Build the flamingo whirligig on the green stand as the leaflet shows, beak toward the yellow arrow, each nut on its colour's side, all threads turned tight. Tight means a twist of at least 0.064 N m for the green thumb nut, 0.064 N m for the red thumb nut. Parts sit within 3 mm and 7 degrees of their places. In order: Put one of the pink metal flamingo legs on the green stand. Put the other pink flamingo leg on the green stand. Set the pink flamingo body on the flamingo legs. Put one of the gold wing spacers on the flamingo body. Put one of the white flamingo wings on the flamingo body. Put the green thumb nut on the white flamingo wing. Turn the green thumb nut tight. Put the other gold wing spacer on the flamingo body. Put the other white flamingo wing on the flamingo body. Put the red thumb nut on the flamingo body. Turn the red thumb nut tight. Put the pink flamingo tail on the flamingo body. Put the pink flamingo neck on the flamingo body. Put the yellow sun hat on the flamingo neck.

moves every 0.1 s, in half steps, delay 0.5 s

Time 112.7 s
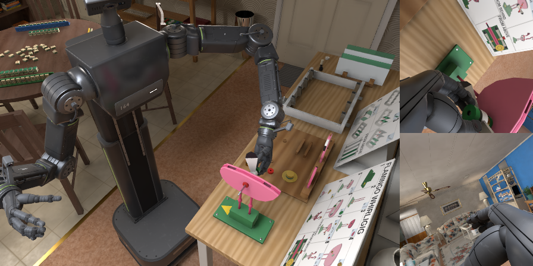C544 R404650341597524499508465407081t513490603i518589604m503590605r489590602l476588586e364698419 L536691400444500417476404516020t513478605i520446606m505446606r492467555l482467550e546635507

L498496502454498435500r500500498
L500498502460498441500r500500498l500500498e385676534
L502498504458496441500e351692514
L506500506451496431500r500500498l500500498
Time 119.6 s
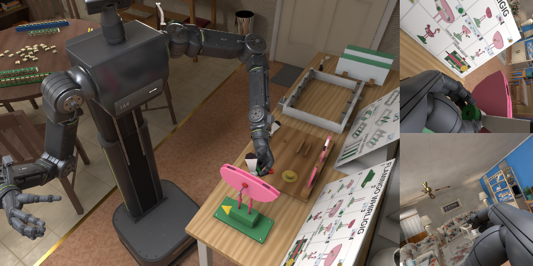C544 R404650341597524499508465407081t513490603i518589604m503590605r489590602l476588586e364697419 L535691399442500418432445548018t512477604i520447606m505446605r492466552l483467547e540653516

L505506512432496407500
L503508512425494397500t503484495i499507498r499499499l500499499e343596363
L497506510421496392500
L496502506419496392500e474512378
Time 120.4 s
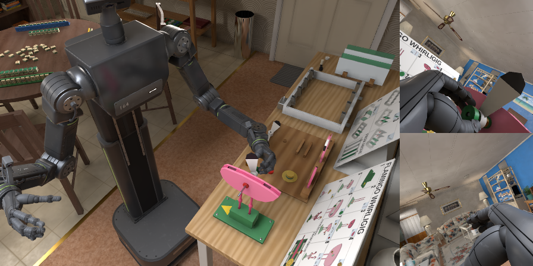C544 R403650341597524499508465407081t513490603i518589604m503590605r489590602l476588586e364698419 L536691400443502418428546551017t512476605i520448605m505446605r492466548l482466544e493700500

Lt502489497i499506498m499506498r500499499
hold
Lm500505498
Lt501493498i499503499m500503499
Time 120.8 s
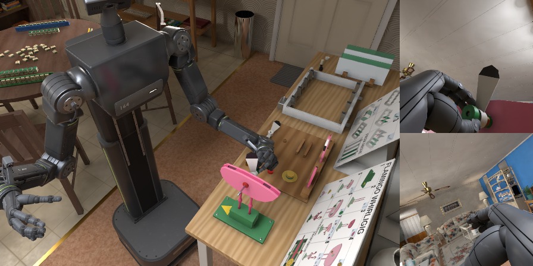C544 R404650341597524499508465407081t513490603i518589604m503590605r489590602l476588586e364698419 L536691400444500417450580533017t513476604i520448606m505446606r492465547l482465543e494699489

L500498502t500499500i500501500m500501500
Lt500501500i500499500m500499500
Lt500501500i500498500m500498500
Lt500501500i500498500m500498500
Lt500502500i500497500m500497500
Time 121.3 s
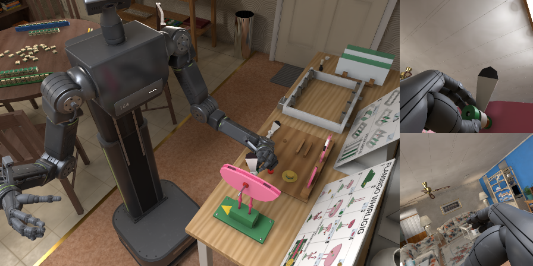C544 R404650341597524499508465407081t513490603i518589604m503590605r489590602l476588586e364698419 L535691400444500417451581533020t512478605i521447606m505446606r492464547l482465543e494699489

Lt500506500i500491500m500493500r500501502l500500501
Lr500502505l500501503
Lt500503500r500500504l501502504
Li499498500r500501503l501501504
Lr500500502l500500503
Ll500500502
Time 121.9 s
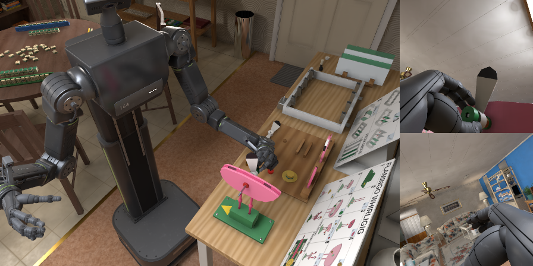C544 R404650341597524499508465407081t513490603i518589604m503590605r489590602l476588586e364698419 L535691400444500417451581533027t512481605i521443606m505441606r492465547l482465543e494699489

Lr500500502
Ll500500501
L500498502509500513500r500500502l500500501
L500498502531500542500r500500502e493506552
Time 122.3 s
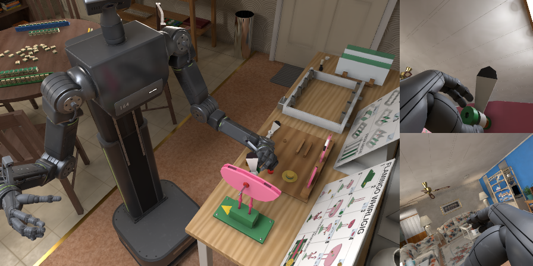C544 R404650341597524499508465407081t513490603i518589604m503590605r489590602l476588586e364698419 L535691400444500417451581533035t512484605i520437606m505437606r492466552l482467548e494699489

L502498502553500576500
L500498502566500599500e526488622
L500498502571500607500
L498496500571500607500
L496498500569498603500
L498500504562498592500
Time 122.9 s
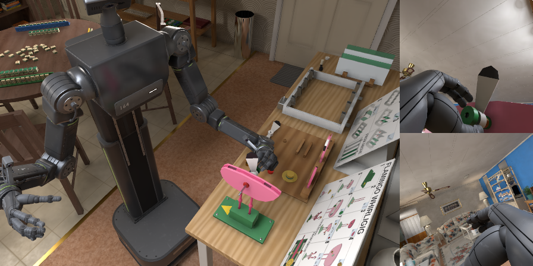C544 R404650340597524499508465407081t513490603i518589604m503590605r489590602l476588586e364698419 L536691400444501417442572540035t512484605i520437606m505437606r492466555l482467549e494700495

L501504510557496580500
L507506515551496572500
L511506517551496570500
L515506517553496572500
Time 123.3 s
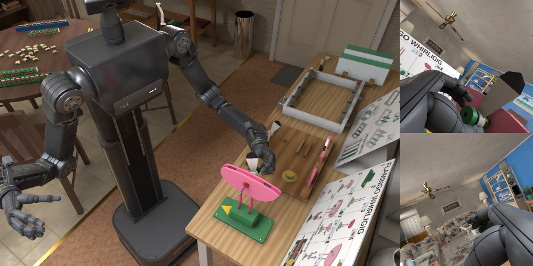C544 R403650341597524499508465407081t513490603i518589604m503590605r489590602l476588586e364698419 L535690399442500418419511558035t512484605i520437606m505437606r492466555l482467550e511690515

L513504515555498574500
L511502511563498582500e542376449
L509502509566500589500e527406450
L508500505555500572500e517440457
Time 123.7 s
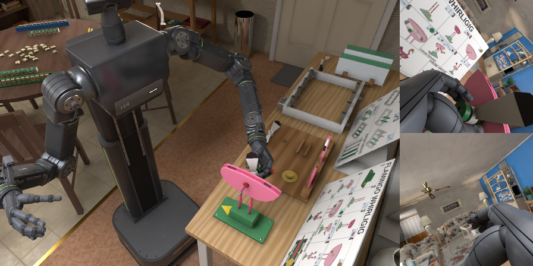C544 R404650341597524499507465407081t513490603i518589604m503590605r489590602l476588586e364698419 L534690398442498418426458553035t512484605i520437606m505437606r492466555l482467550e537659517

Le508470474
L502498502
hold
hold
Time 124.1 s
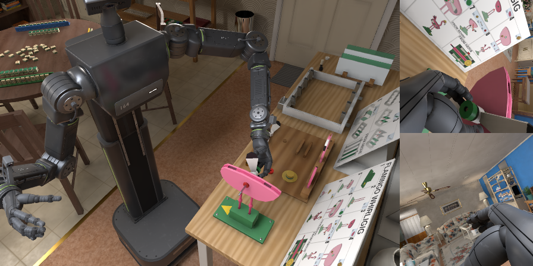C544 R404650341597524499508465407081t513490603i518589604m503590605r489590602l476588586e364698419 L535691400444497417454418534035t512484605i520437606m505437606r492466555l482467550e545639510

hold
Lt500494500i500506500m500506500
L500500502
Lt500494500i500506500m500506500
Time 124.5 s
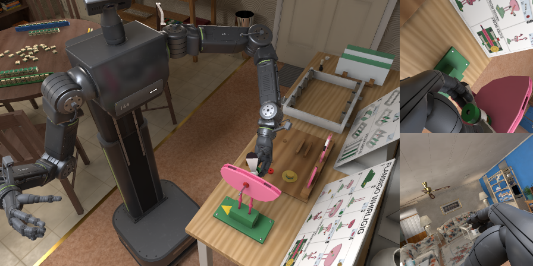C544 R404650341597524499508465407081t513490603i518589604m503590605r489590602l476588586e364697419 L536691400444499417476404517035t512484605i520437606m505437606r492466555l482467550e546635507

L500500502t500495500i500506500m500506500
Lt500495500i500506500m500506500
L500498502496500494500t500500499i500506500m500506500
L498498500478500466500t501496499i500503499m500502499
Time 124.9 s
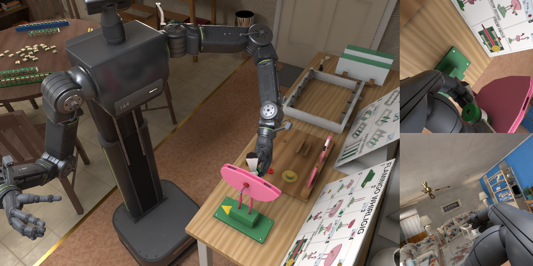C544 R404650341597524499508465407081t513490603i518589604m503590605r489590602l476588586e364697419 L536691400444500417476404516027t512480605i520441606m505441606r492466555l482467550e546635507

L498496500456500435500t501489497i499504498m500504497r500500498l501500499
L496496502443500418500t502482495i499506497m500505496l501500498
L496496504442500416500t501483495m500506497r500500497
L496496504445500420500i499508498l500500498
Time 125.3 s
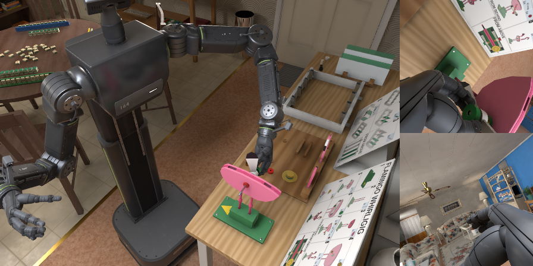C544 R404650341597524499508465407081t513490603i518589604m503590605r489590602l476588586e364697419 L536691400444500417476404517020t512478605i520446606m505446606r492466555l482467550e546635507

L498496502451498429500i499509498r500500498l500500498
L498496502454498437500m500507498r500500498e409666546
L500496504458498443500r500500498l500500498
L504498506460496443500e349692514
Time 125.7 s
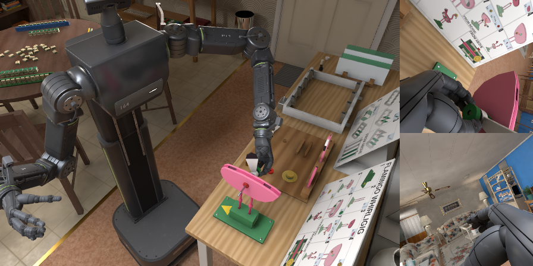C544 R404650341597524499508465407081t513490603i518589604m503590605r489590602l476588586e364697419 L536691399443500418448422536018t513476604i520446605m505447605r492466554l482467548e545639510

L505500508452496433500r500500498l500499498e309696473
L507502511441494418500e289680426
L505504512432496405500
L501504512425496397500t504485496r500499498l500499499
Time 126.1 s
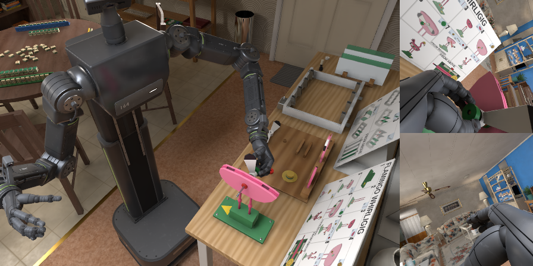C544 R404650341597524499508465407081t513490603i518589604m503590605r489590602l476588586e364698419 L535690398442500419424464554017t512476604i520446606m505447605r492466551l482467546e532666519

L497504510421496392500
L496502506419498392500e472512376
L496498506437498418500
L498496504459498449500r499499499
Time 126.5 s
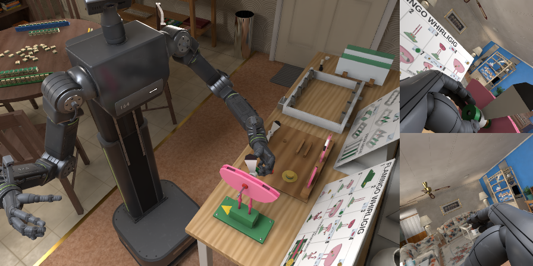C544 R404650341597524499508465407081t513490603i518589604m503590605r489590602l476588586e364698419 L536690399442502418419513558017t511476604i520447606m505446606r492466549l482466544e503695511

hold
hold
hold
L500498504500500500500
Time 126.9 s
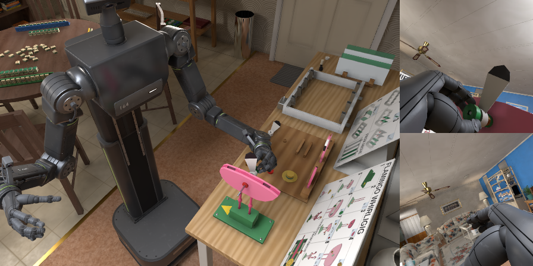C544 R404650340597524499508465407081t513490603i518589604m503590605r489590602l476588586e364698419 L535691400444501417444573539017t513477604i520447606m506447605r492465547l482465543e493700491

L500498504t501490498i499505499m500503499
L498496504t500498500i500501500m500501500
L498496504t500501500i500499500m500499500
Lt500501500i500498500m500498500
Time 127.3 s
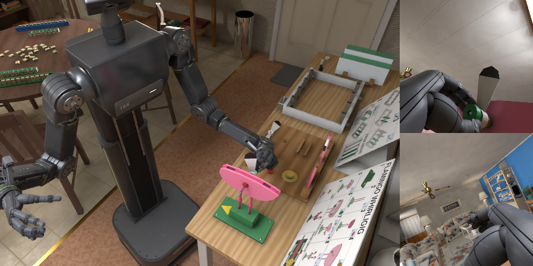C544 R404650341597524499508465407081t513490603i518589604m503590605r489590602l476588586e364698419 L535691400444500417451581532017t513477605i520447606m505447605r491465547l482465543e494699489

L498498504509500513500t500501500i500497500m500497500e499502518
L500498502531500544500t500501500i500497500m500497500
L500498502553500576500t500506499i500492499m500492499r500500501l500501502
L500498502566500599500t500507499m500493500r500501503l500502503e526488620
L500498502571500607500r500502506l501502503
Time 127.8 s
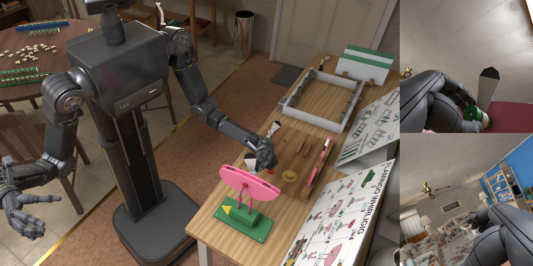C544 R404650341597524499508465407081t513490603i518589604m503590605r489590602l476588586e364698419 L535690400444500417451581533021t513480605i520446606m505446606r491465547l482465543e494700489

L498498500571498607500t500501500m500498500l501501504
L498498500567498601500t500498500r500500503
L498500504560498590500r500500502
L501504508555498580500r500500502l500500502
